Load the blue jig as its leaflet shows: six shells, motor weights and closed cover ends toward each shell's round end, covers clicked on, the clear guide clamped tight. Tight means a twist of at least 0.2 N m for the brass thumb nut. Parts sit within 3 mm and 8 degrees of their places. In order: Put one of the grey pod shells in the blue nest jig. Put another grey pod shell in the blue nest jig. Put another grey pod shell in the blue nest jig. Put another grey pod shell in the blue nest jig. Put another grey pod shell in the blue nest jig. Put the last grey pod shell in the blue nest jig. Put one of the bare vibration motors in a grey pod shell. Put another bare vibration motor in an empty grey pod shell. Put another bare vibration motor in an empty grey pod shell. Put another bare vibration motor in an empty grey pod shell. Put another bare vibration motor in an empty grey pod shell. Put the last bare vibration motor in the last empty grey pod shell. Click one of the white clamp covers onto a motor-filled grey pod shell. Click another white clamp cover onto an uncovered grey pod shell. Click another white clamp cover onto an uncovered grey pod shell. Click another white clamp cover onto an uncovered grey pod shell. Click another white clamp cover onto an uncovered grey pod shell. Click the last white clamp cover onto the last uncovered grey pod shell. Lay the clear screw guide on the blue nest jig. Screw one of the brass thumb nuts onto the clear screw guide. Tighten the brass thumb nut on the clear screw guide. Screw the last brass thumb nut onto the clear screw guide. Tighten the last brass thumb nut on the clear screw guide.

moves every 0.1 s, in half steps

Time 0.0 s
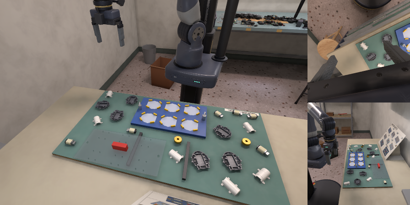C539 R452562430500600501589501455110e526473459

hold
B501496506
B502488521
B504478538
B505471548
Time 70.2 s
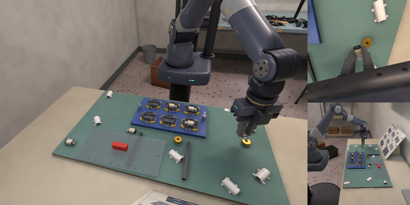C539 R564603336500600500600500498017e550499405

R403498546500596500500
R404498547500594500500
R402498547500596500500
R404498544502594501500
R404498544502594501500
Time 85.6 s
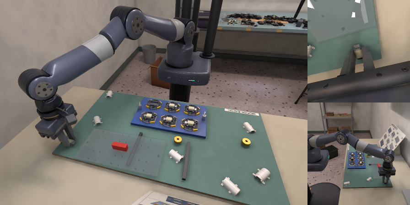C539 R423615341500600500474500403018e478535403

hold
R507486504
R518466513
R542442527
R571426545
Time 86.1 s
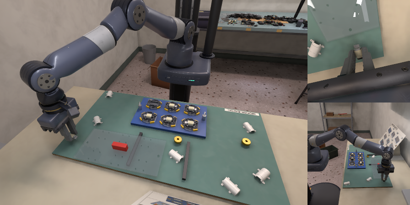C539 R428608344500600500474500403017e481525406

R591434559500502500500
R603458566
R606484568
R608494569
R605498569501502498500
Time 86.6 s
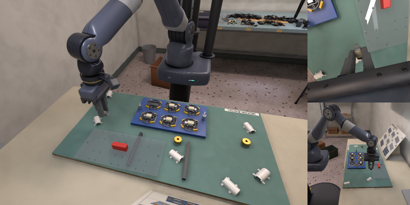C539 R455598361499600499474499404017e498495420

R604500568
R608500569
R608498569
R600498566503502499500
R599500565
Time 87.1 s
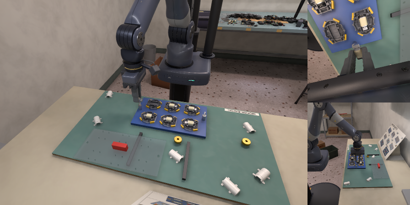C539 R484598379499600500473499404017e514481433

R580512550
R549528530
R523540516
R506538506
R499528502
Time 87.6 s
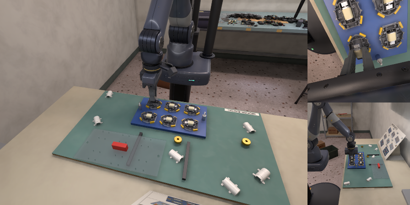C539 R496606387500600500472500404017e518480433

hold
R500502500
hold
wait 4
R497500501
hold
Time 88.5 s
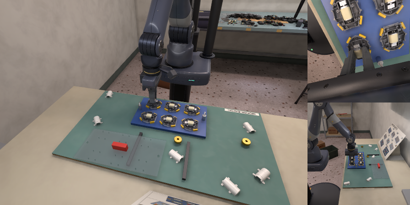C539 R496608387500600500472500404017e517481432

hold
hold
R503502499
R504504498
R503508499
R500510500
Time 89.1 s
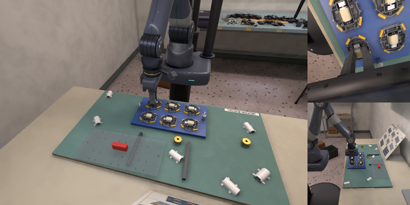C539 R497609386500600500472500404017e517481431

R499510502
R499508502
hold
hold
hold
R500500500500500500516
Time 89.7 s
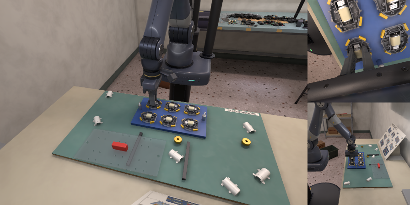C539 R497611386500600500472500404017e516482430

hold
hold
hold
R501488503
R501470503
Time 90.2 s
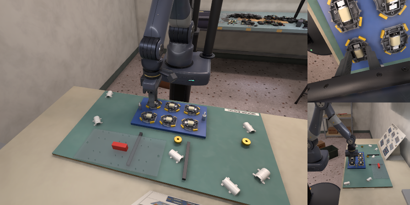C539 R497611386500600500472500404033e517482430

R494456499500498500500
R482450495500494500500
R457462487500484500500
R421484473500472500500
R396498464500464500500
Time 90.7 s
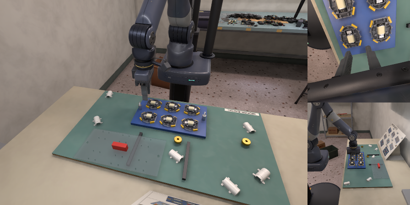C539 R487600383500600500484500401033e515480434

R384500461500458500500
R379498458499456502500
R382500460499458502500
R382504460499456502500
R388510462499458502500
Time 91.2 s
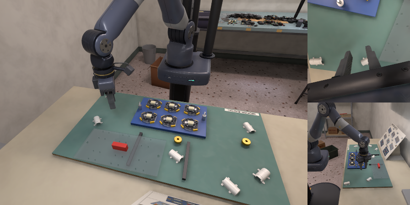C539 R458600373500600500520500402033e498491425

R409518469499468502500
R445528483499480502500
R473526491499490502500
hold
hold
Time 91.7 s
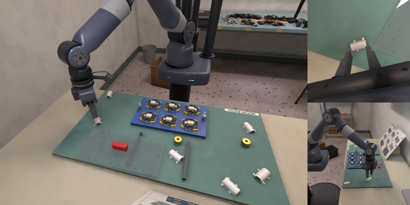C539 R440606367500600500541500409033e489501419

R502498501500500500500
hold
hold
R502500501500500500522
hold
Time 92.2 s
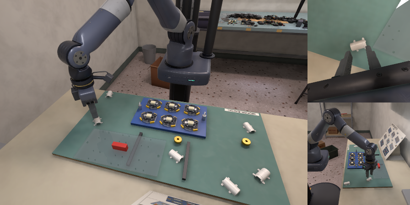C539 R440606367500600500541500409038e489501419

R501498503
hold
hold
hold
R502506501
R500518500
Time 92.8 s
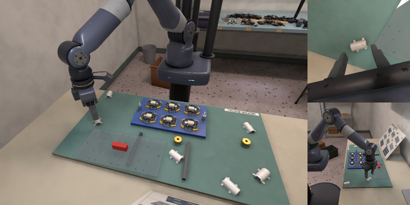C539 R440607367500600500541500409055e488501419

R500528500
R499532502
R501530503
R501526503
R502516501
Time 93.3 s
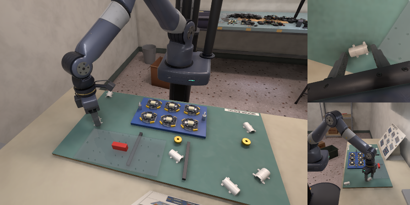C539 R440615367500600500541500409055e486505417

hold
hold
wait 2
R501500503500500500460
R501500503500500500460
R501498503500500500460
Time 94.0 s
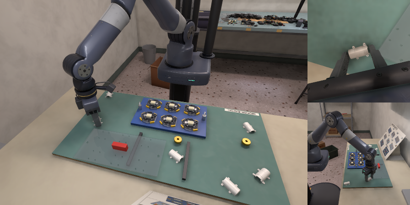C539 R440616367500600500541500409044e486506417

R500498500500500500460
R500498500499500502490
R502498501499500502490
R503494502500498500490
R511480501500494500500
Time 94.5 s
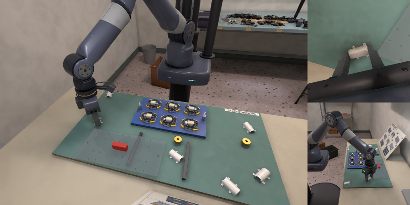C539 R440616367500600500542500409042e486505417

R525462500500488500500
R557450500500474500500
R587450501500458500500
R605468502500450500500
R607490501501448498500
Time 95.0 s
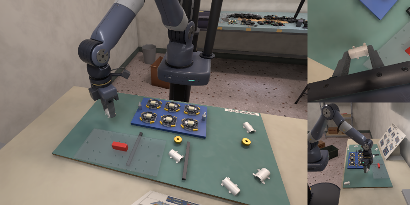C539 R458605367499600500567500425042e498494420

R609498502501446498500
R607498501500448500500
R603500501498450499500
R594500501499454497500
R566506501501468498500
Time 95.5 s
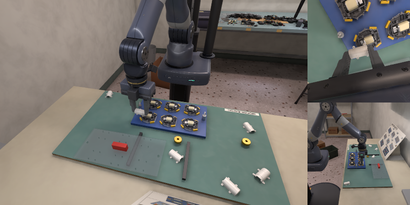C539 R486605367500600500594500465042e512487422

R538510501500482500500
R515508502500492500500
hold
hold
hold
R499500502
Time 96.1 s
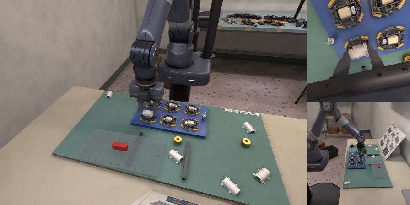C539 R491607367500600500596500474042e514487421

R498502503
R499506506
R500508504
R499508502
R499508502
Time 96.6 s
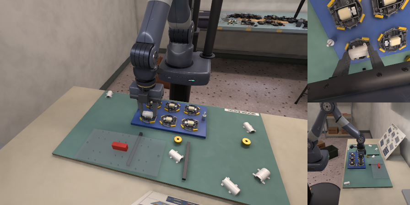C539 R491609367500600500596500474042e514488420

R499510502
R499510502
R500508500
R502512501
R502514501
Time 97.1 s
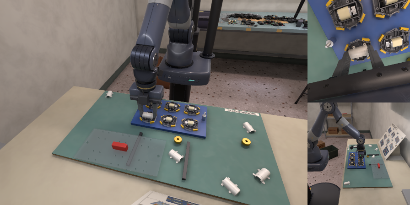C539 R491610367500600500596500473042e514489419

R501516503
R501516503
R500500500
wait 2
R501500503
hold
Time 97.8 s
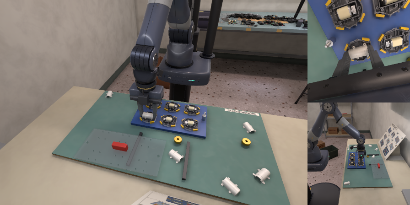C539 R491610367500600500596500474042e514489419

hold
R501500503500500500510
R501500503500500500509
hold
hold
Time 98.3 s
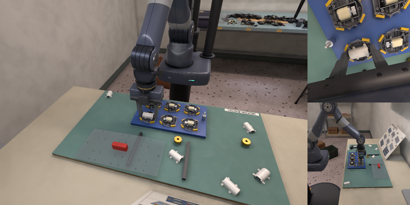C539 R491611367500600500596500474051e514489419

R499496502
R498480503
R493462508
R475452523498496499500
R455456543498492499500
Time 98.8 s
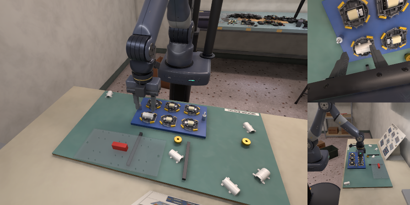C539 R489604369500600500597500475051e514485424

R431474564500490500500
R414492578502488501500
R409500584500486500500
R408500585500486500500
R409500584502488501500
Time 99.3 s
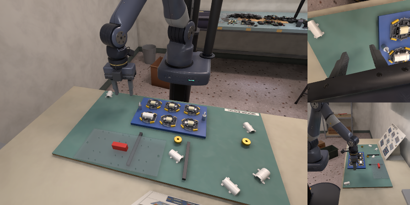C539 R464600392501600499599499487051e505482436

R411504583501488503500
R414522578501486503500
R420540572502488501500
R442546552502492501500
R467538530
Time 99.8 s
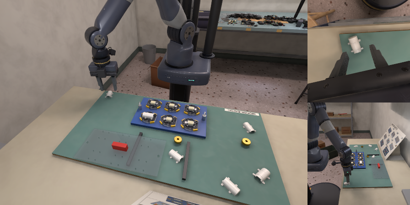C539 R445609410501600500600499497051e492486441

R489520512501498503500
R498506503
hold
R500500500500500500500
hold
R500502500500500500488
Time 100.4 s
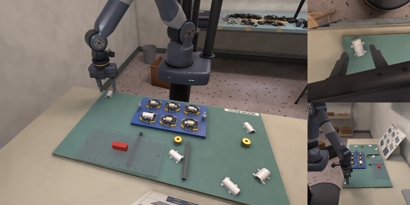C539 R444610411500600500600500498050e490487441

R500512500
R499522497500498500500
R499524497
R500518500
R502510501
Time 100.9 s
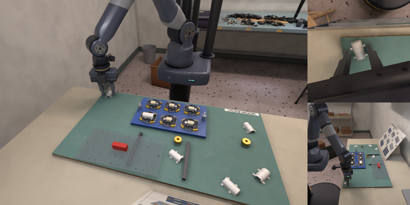C539 R443615410500600500600500499039e487490439

hold
hold
hold
R500500500500500500461
hold
hold
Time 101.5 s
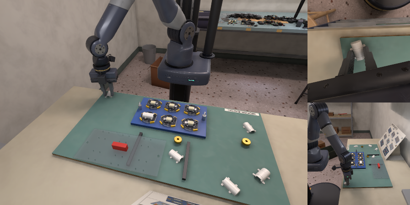C539 R443616410500600500600500498022e487490438

hold
hold
hold
R504488500500506500500
R514470496500514500500
R536456486500532500500
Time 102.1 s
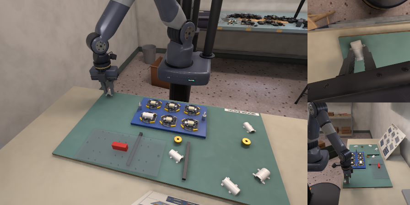C539 R446612409500600500600500490021e489488439

R561450475500558500500
R581458468500578500500
R588482463499586497500
R592496460499592497500
R589500461499592497500
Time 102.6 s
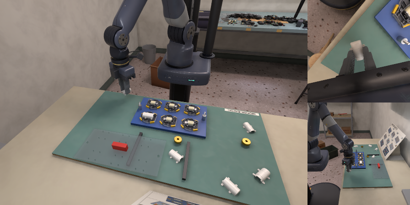C539 R466605400500600500570501429021e504481439

R591500462498590499500
R591500462498592499500
R591500462499592497500
R584500465499586497500
R570502471501570498500
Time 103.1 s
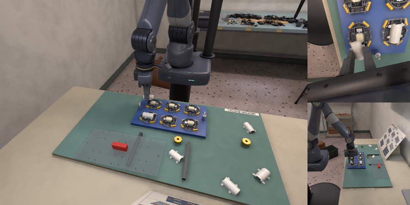C539 R492605389499600500487500401021e516479435

R542508483498544499500
R518510492498522499500
R505506499
hold
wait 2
R500500500
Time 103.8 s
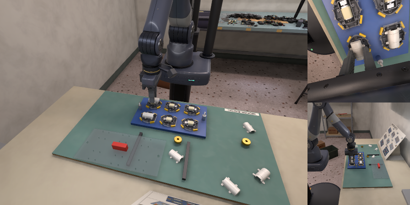C539 R496607387500600500472500404021e518480433

R498502499
R498506499
R497508501500502500500
R499508502
R500508500500500500500
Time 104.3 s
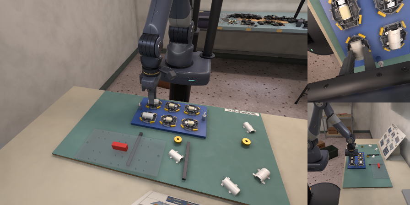C539 R496609387500600500472500404021e517481432

R500510500
R500510500
R501508503
R501510503
R501514503
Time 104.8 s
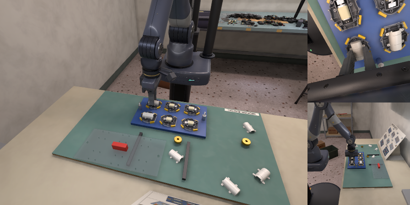C539 R496610387500600500472500404021e516482430

R501516503
R500500500
R499500502
hold
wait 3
R501500503500500500517
